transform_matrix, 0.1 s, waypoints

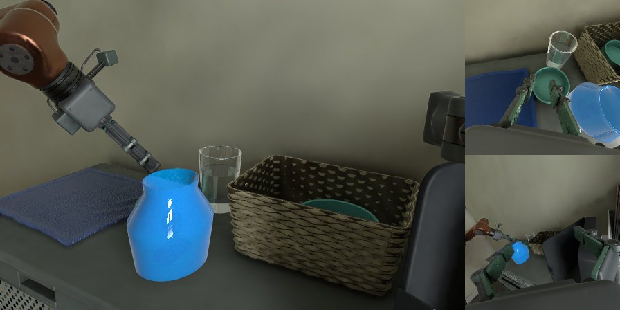R 445 -326 313, 72 69 -7, 69 -72 -1, 138. L 585 247 121, 66 -10 -74, -25 -97 -9, 36. Camera 177 -325 353, 72 62 -31, 66 -75 3
right matrix: 0.059 0.691 0.721 0.445 0.039 -0.723 0.690 -0.326 0.997 -0.013 -0.070 0.313; gripper: 0.138
left matrix: 0.709 -0.246 0.661 0.585 -0.242 -0.965 -0.100 0.247 0.662 -0.089 -0.744 0.121; gripper: 0.036

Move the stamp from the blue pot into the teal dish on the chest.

right matrix: 0.060 0.691 0.721 0.445 0.039 -0.723 0.690 -0.326 0.997 -0.013 -0.070 0.313
left matrix: 0.719 -0.412 0.560 0.576 -0.410 -0.902 -0.138 0.226 0.562 -0.130 -0.817 0.141; gripper: 0.035
